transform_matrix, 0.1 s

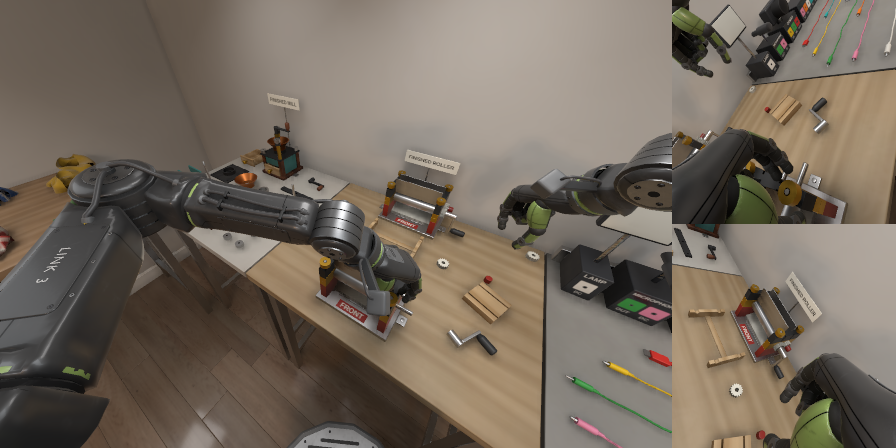R 454 -309 234, 1 0 -100, 100 8 1, 22, tips 14 21 124, 15 72 125, 7 43 74, -10 40 66, -21 39 60. L 352 -84 142, 0 0 -100, -35 94 0, 40, tips 15 -19 124, 24 -74 125, 6 -75 125, -10 -40 66, -21 -39 60. Base. Camera 106 4 552, 74 6 -67, 8 -100 0
right matrix: -0.077 0.997 0.009 0.454 0.997 0.077 -0.002 -0.309 -0.003 0.009 -1.000 0.234; gripper: 0.022; thumb: 0.014 0.021 0.124; index: 0.015 0.072 0.125; middle: 0.007 0.043 0.074; ring: -0.010 0.040 0.066; little: -0.021 0.039 0.060
left matrix: -0.939 -0.345 -0.003 0.352 -0.345 0.939 -0.001 -0.084 0.003 0.000 -1.000 0.142; gripper: 0.040; thumb: 0.015 -0.019 0.124; index: 0.024 -0.074 0.125; middle: 0.006 -0.075 0.125; ring: -0.010 -0.040 0.066; little: -0.021 -0.039 0.060
base: 0.000 0.000 0.000

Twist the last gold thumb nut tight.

right matrix: -0.077 0.997 0.009 0.454 0.997 0.077 -0.003 -0.309 -0.003 0.009 -1.000 0.234; thumb: 0.015 0.020 0.124; middle: 0.007 0.044 0.074
left matrix: -0.939 -0.343 -0.002 0.352 -0.343 0.939 -0.001 -0.084 0.002 0.000 -1.000 0.142; gripper: 0.033; thumb: 0.015 -0.023 0.124; index: 0.024 -0.070 0.125; middle: 0.006 -0.071 0.125
base: 0.000 0.000 -0.001
